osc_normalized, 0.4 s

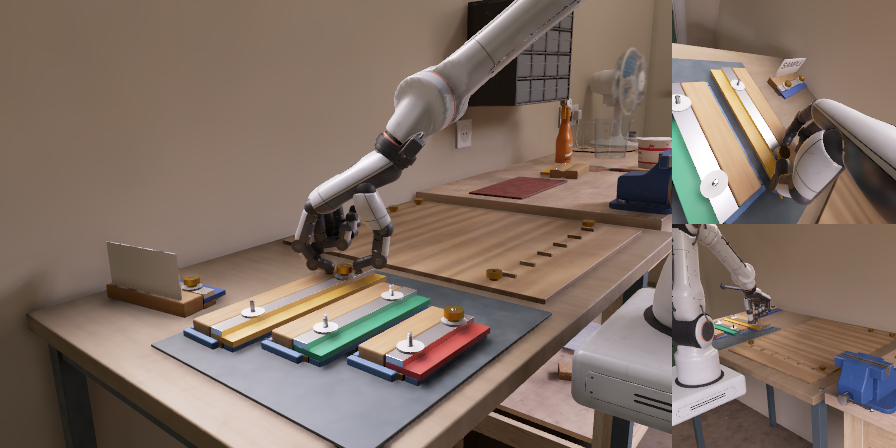R 524 248 34, -1 0 -100, 87 49 -1, 14, tips 24 41 154, 27 90 156, 9 63 98, -14 59 88, -30 57 79. Camera -37 858 317, 67 -71 -24, -73 -68 -4

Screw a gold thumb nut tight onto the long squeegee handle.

[0.001, -0.002, 0.000, 0.000, 0.000, -0.001, 0.98, -0.063, 0.059, -0.008, 0.065, -0.056, -0.005, 0.000, 0.000, 0.000, 0.000, 0.000, 0.000, 0.000, 0.000, 0.000]
